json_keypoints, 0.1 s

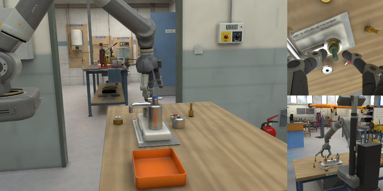R 628 48 143, 6 9 -99, 54 84 11, 35, tips 0 -31 176, 30 125 157, 0 27 178, -30 119 162. Camera 304 -1018 349, 27 95 -19, 96 -28 -3
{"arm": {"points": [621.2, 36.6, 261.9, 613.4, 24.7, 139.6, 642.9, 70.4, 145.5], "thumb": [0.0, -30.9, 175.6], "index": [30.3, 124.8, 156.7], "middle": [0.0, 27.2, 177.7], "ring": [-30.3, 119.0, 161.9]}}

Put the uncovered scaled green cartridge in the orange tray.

{"arm": {"points": [621.0, 36.6, 262.1, 615.0, 27.4, 140.2, 640.9, 67.7, 145.4], "thumb": [0.0, -26.5, 175.0], "index": [30.3, 123.0, 158.4], "middle": [0.0, 21.6, 176.9], "ring": [-30.3, 123.6, 157.7]}}
